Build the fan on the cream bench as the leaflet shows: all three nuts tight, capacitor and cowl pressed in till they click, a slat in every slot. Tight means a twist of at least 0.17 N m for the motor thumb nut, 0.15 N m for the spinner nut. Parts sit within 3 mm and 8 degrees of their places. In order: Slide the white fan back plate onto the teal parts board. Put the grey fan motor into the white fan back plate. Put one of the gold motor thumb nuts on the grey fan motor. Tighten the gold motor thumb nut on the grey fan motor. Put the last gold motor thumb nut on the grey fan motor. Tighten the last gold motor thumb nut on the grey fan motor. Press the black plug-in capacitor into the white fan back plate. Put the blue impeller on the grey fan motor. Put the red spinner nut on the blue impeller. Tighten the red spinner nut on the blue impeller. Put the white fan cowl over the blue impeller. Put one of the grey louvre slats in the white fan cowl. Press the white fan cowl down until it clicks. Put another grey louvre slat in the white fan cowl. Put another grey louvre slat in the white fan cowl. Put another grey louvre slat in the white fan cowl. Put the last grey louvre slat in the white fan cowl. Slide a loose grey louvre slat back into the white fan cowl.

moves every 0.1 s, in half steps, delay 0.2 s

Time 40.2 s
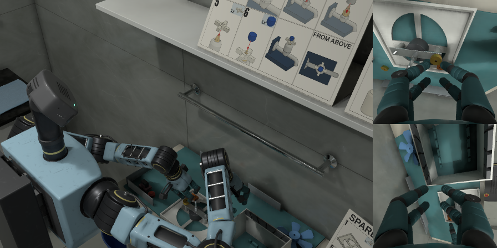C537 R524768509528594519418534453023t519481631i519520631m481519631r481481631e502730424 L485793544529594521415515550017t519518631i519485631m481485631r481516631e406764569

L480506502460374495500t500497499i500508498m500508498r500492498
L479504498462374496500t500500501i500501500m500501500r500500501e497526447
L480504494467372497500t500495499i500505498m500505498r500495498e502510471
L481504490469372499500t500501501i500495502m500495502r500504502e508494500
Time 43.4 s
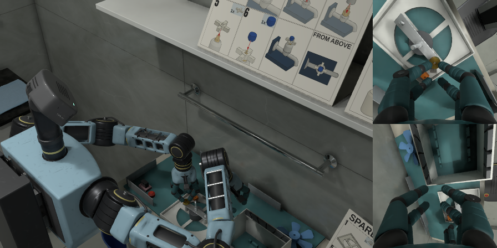C537 R523768509528594519418534453023t519481631i519520631m481519631r481481631e502730424 L484795546500600500400500509010t518514631i519488631m481487631r481513631e414746577

L497490497502514500500i500497502e505488503
L487492499502446500500e495500507
L480494502502396500500i500499500
L476496501500370500500t500500499i500500499
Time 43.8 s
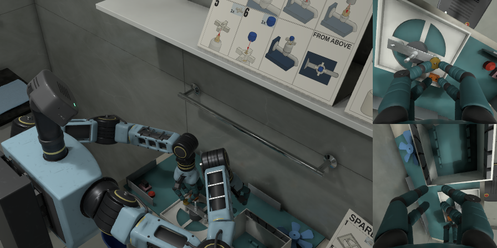C537 R524768509528594519418534453023t519481631i519520631m481519631r481481631e502730424 L485795545500600500405500530012t518514632i519486632m481487631r481513631e415744577

L475498497500360500500i500501499
L476498493500356500500
L477498489500356500500
L480500484500356500500
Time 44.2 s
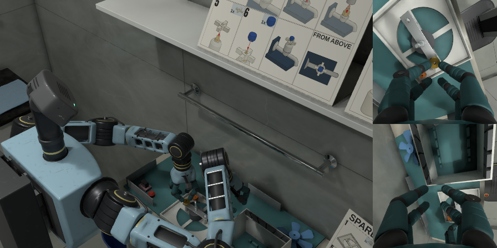C537 R523768509528594519418534453023t519481631i519520631m481519631r481481631e502730424 L482794545500600500410500456012t518514631i519486632m481487631r481513631e413749577

L484500481500356500500e494530481
L487500480500354500500e498522482
L493498479500354500500e502512483
L497500478500356500500e505512476
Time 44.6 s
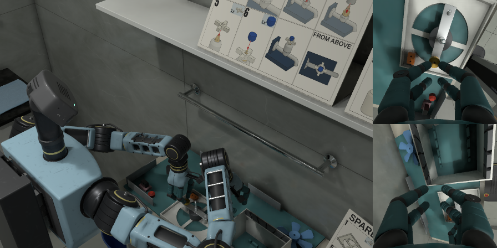C537 R523768509528594519418534453023t519481631i519520631m481519631r481481631e502731424 L479794542500600500471500404012t518514631i519486631m481487631r481513631e411754574

L500504480500380500500e505514474
L499514488500424500500
L497516497500488500500
L494512510500556500500
